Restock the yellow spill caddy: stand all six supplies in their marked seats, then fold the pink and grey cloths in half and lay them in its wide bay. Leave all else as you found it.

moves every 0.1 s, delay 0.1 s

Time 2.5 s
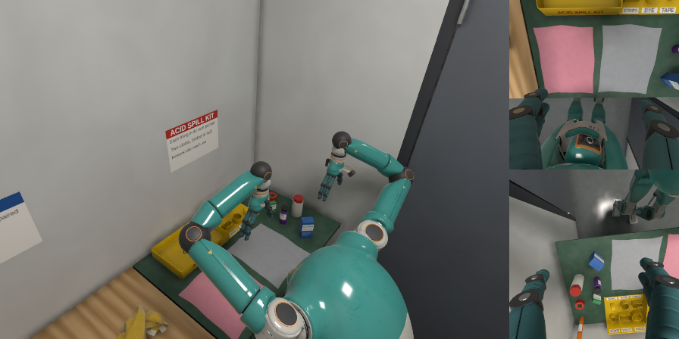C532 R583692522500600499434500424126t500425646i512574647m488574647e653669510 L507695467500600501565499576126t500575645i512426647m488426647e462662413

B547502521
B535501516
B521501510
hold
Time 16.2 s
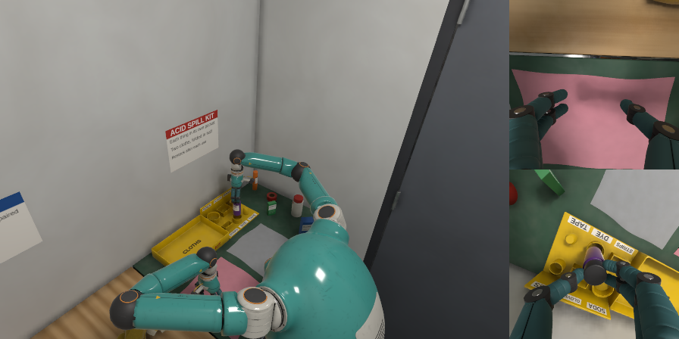C532 R487736556500600501485501401024t500479645i512520646m488521647e559691548 L467759430501600499422501562076t500547645i512454646m488454646e425683370

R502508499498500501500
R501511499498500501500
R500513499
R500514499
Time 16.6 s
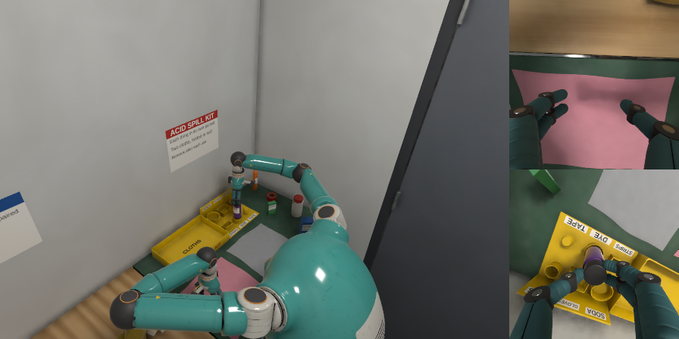C532 R487740555499600498485498401024t500479645i512520646m488521647e560693549 L467759430501600499422501562076t500547645i512454646m488454646e425683370

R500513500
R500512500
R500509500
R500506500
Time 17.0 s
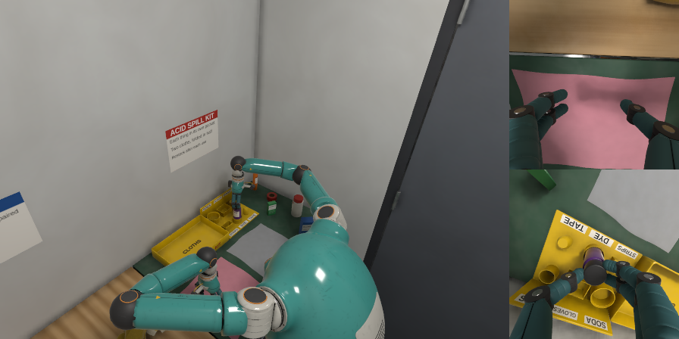C532 R487746555500600498485498401024t500479645i512520646m488521647e561695549 L467759430501600499422501562076t500547645i512454646m488454646e425683370

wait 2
Rt500512496i500490497m500489497
R500500500t500504499i500496499m500496499
Rt500499500i500501500m500501500
R500499500t500498500i500502500m500502500
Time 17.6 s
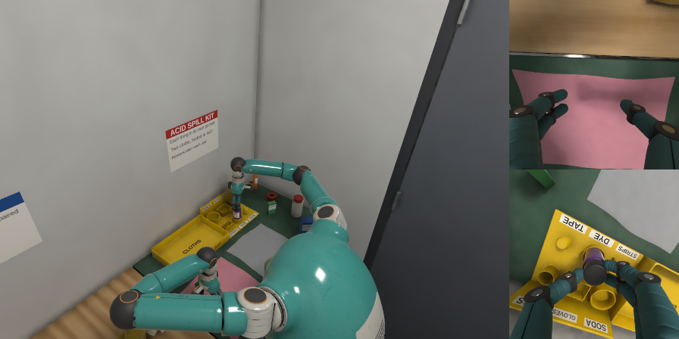C532 R487747555499600498485498401025t500478645i512520647m488521647e561696549 L467759429501600499422501562076t500547645i512454646m488454646e425683370

R500494500t500497500i500503500m500503500
R500487500t500496500i500504500m500504500
R502477502t500495500i500505500m500505500
R506471506t500497500
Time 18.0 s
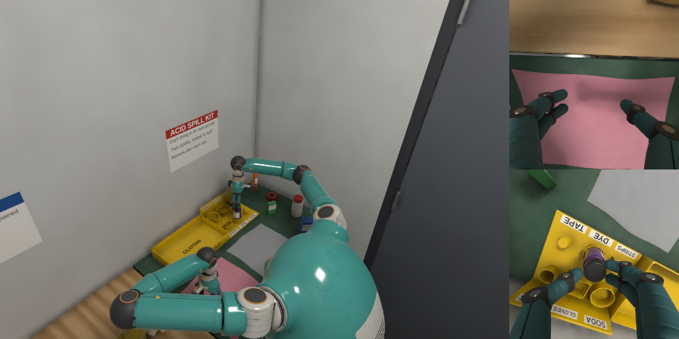C532 R487744555499600498485498401032t500474646i512524647m488524647e561695549 L467759430501600499422501562076t500547645i512454646m488454646e425683370

R513478514t500490500i500511500m500510500
R520492522t500483500i500518500m500517500
R529506531t500481500i500519500m500519500
R535515539
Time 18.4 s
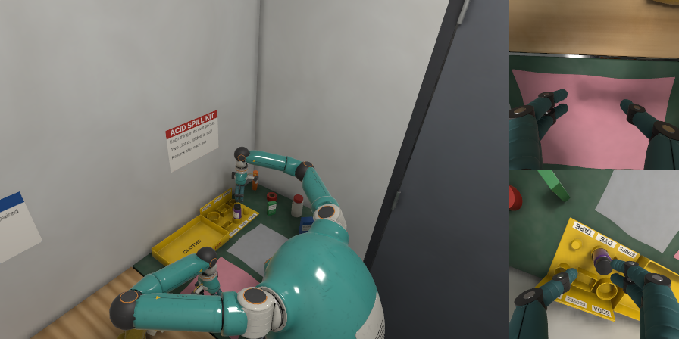C532 R493736561499600498485498401054t500464646i512535647m488535647e565690549 L467759429501600499422501562076t500547645i512454646m488454646e425683370

R538519541501500500500m500507499
R539520542
R539519542
R539519542
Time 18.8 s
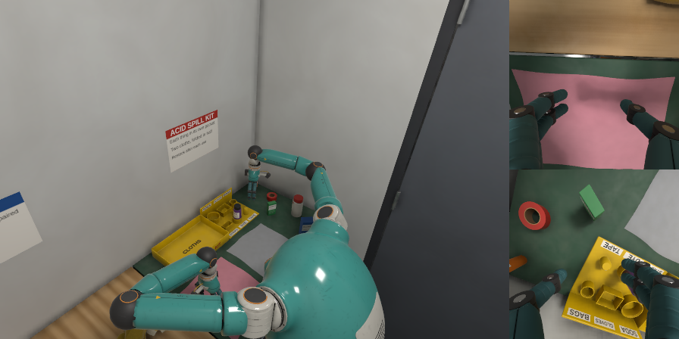C532 R509743578500600498485498401079t500451646i512547647m488548647e578691550 L467759430501600499422501562076t500547645i512454646m488454646e425683370

R538519542
R537519541
R534519537501500500500
R527519530
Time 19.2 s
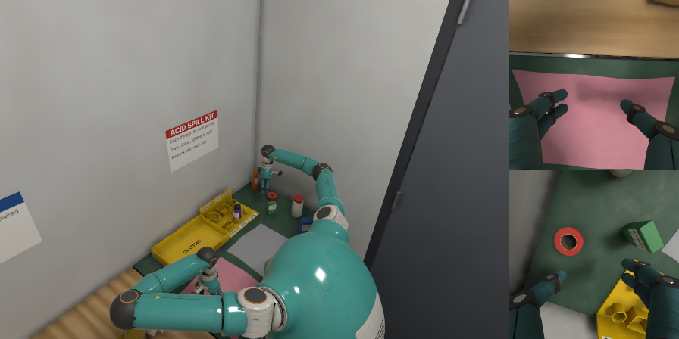C532 R527751596500600498485498401080t500451646i512547647m488548646e584693550 L467759429501600500422501562076t500547645i512454646m488454646e425683370

R516517518
R507514508
R502507502
R500502500
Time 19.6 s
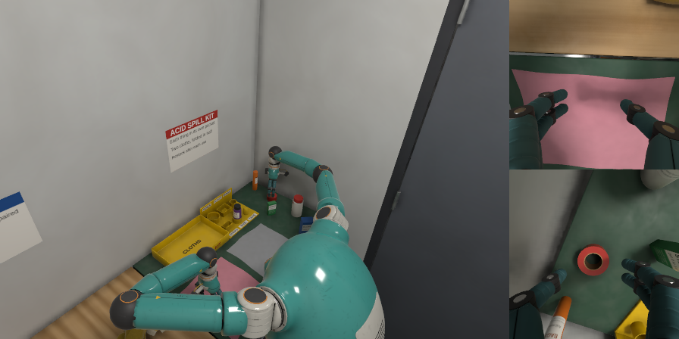C532 R535758605500600499485499401080t500451646i512547647m488548646e585696550 L467759430501600499422501562076t500547645i512454646m488454646e425683370

hold
hold
R501505499
R502510499501500500500t500505500i500496500m500496500
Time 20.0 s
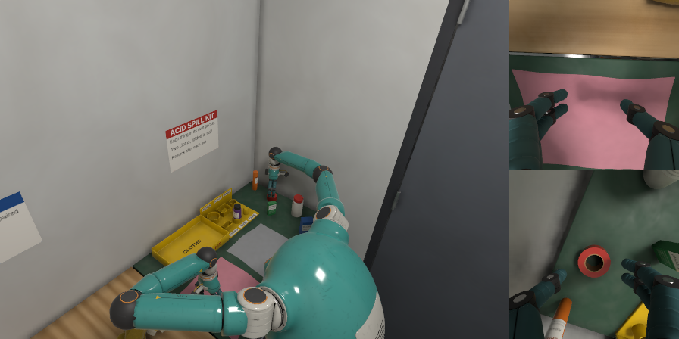C532 R535759605500600500485500401080t500451646i512547647m488548646e585696550 L467759430501600499422501562076t500547645i512454646m488454646e425683370

R502516500t500506500m500495500
R502520501i500496500m500495500
R500518500i500495500m500495500
R500513500500501500500t500504500m500495500
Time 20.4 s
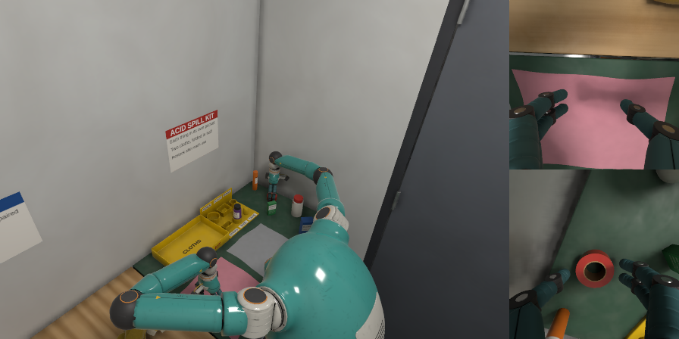C532 R536766605500600500485500401070t500456646i512544647m488543646e585698550 L467759430501600499422501562076t500547645i512454646m488454646e425683370

R500506500t500504500i500495500m500495500
Rt500504500i500495500m500495500
Rt500505500i500495500m500495500
R500500500t500505500i500495500m500495500
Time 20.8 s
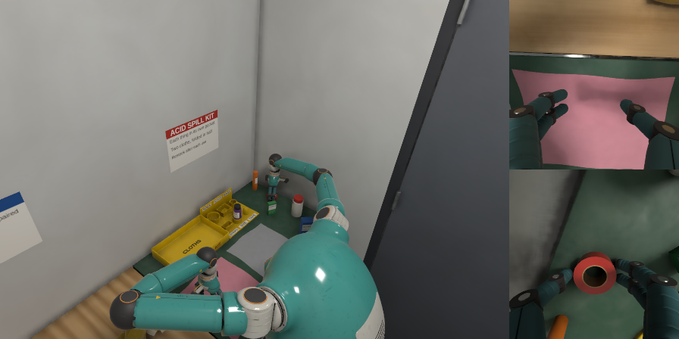C532 R536768605500600500484500401060t500461646i512538647m488538646e585700550 L467759429501600499422501562076t500547645i512454646m488454646e425683370

Rt500505500i500495500m500495500
Rt500505500i500495500m500495500
Rt500500499i500495500m500501500
Rt500504499i500497499m500498499
Rt500510498i500493498m500493499
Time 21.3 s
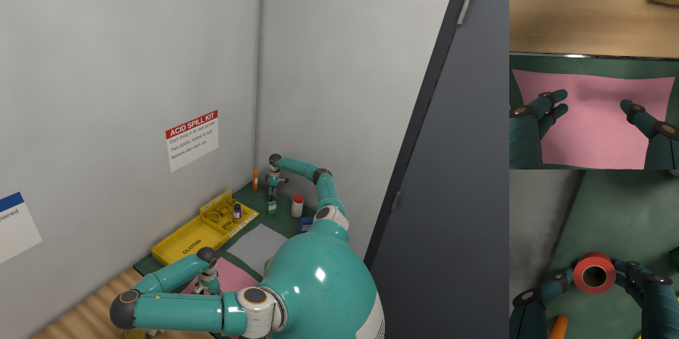C532 R536768605500600500484500401052t500464646i512533647m488535647e585700550 L467759429501600499422501562076t500547645i512454646m488454646e425683370

Rt500516496i500490497m500489498
Rt500517496i500488497m500488498
Ri500488498m500488498
hold
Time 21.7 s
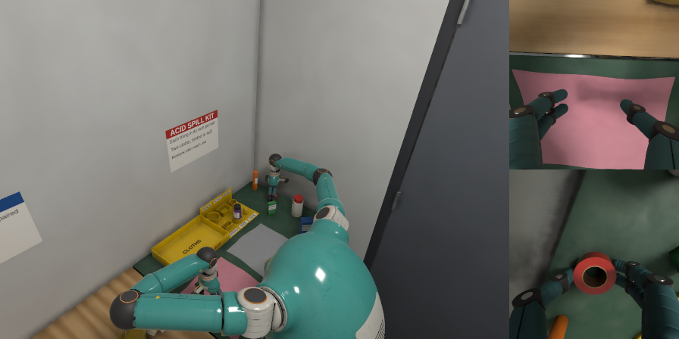C532 R536768605500600500484500401050t500466645i512533646m488534646e585700550 L467759430501600499422501562076t500547645i512454646m488454646e425683370

R500499500
R500493500
R500486500
R497478497500498500500
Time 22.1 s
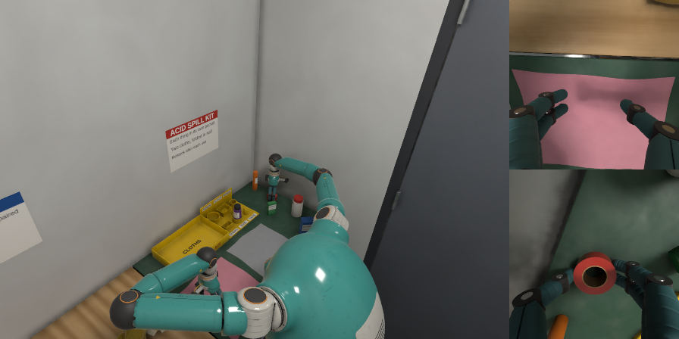C532 R536767605500600500484500401050t500466645i512533646m488533646e585699550 L467759430501600499422501562076t500547645i512454646m488454646e425683370

R492474492500496500500
R482478482500492500500
R472486472500488500500
R463491463500485500500
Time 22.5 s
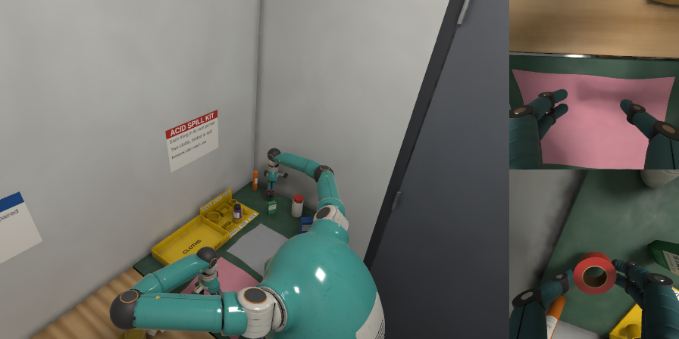C532 R532758601500600500491500400050t500466645i512533646m488533646e586695550 L467759430501600499422501562076t500547645i512454646m488454646e425683370

R457491457500482500500e484497502
R455490455500481500500
R455491455500481500500
R461493461500484500500
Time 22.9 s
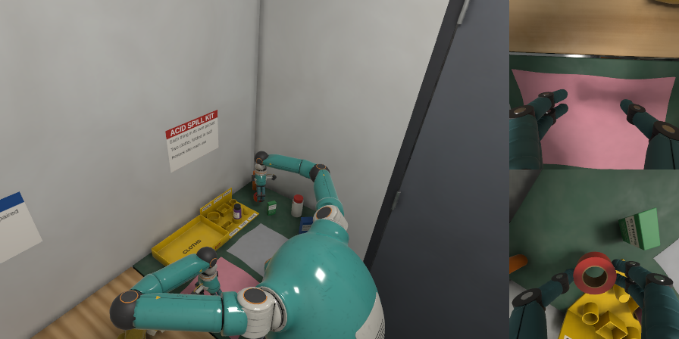C532 R514754583500600501516501401050t500466645i512533646m488533646e580694550 L467759429501600499422501562076t500547645i512454646m488454646e425684370

R470497470500487500500
R481503481500491500500
R490509490499496500500
R496507496
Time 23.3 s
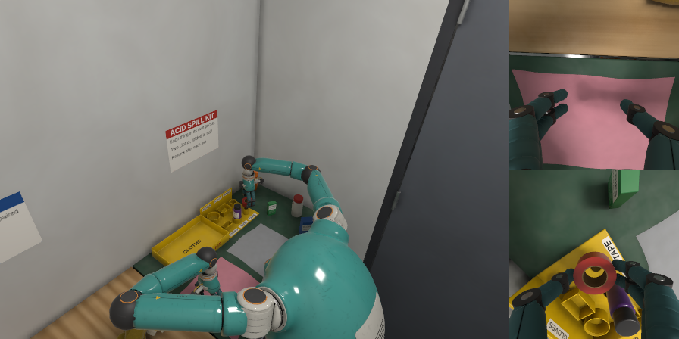C532 R500753570500600501536501407050t500466645i512533646m488533646e571696550 L467759429501600499422501562076t500547645i512454646m488454646e425684370

R499503499
hold
hold
R501501501500500501500
